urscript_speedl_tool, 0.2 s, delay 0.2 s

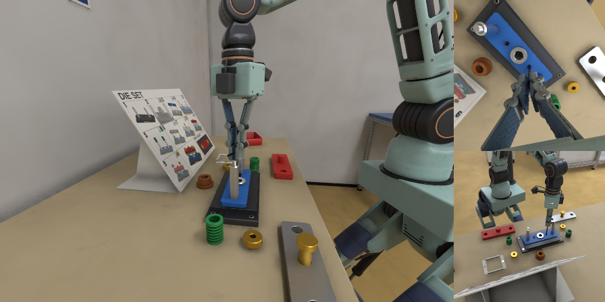R 20 141 436, -1 100 0, 81 1 -59, 4. Base. Camera 272, 0 30 95, 100 1 0

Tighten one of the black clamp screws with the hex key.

speedl(in_tool([0.001, -0.001, -0.035, -0.02, 0.04, -0.14]), a=5)
rq_move(255)
set_base([0.000, 0.000, 0.00])
